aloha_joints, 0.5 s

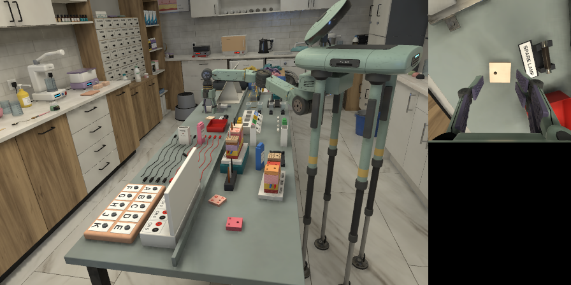R joints 23 105 -94 59 -75 95 117, 868 80 60, 0 0 -100, -99 -16 0, 62. Torso joints 617. Base. Camera -431 1463 631, 62 -68 -39, -75 -66 -6
[0.404, 1.837, -1.634, 1.036, -1.309, 1.653, 2.042, 0.52, 0.617, 0.000, 0.000, 0.000]

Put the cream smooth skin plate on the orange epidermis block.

[0.421, 1.798, -1.657, 1.079, -1.331, 1.603, 2.058, 0.52, 0.617, 0.000, 0.000, 0.000]
